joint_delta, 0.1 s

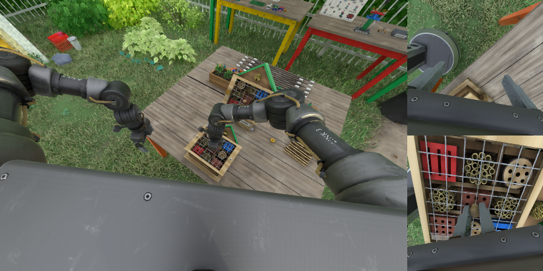R joints 70 -3 -117 75 -61 -13 -91, 445 -10 111, 0 0 -100, 99 -16 0, 17. L joints 89 48 -123 121 -60 -17 72, 391 325 231, 0 -1 -100, 100 7 0, 110. Torso joints 909. Base. Camera 115 8 847, 48 6 -88, 12 -99 0

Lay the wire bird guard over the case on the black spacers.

R500500500499500500499517 B500500500
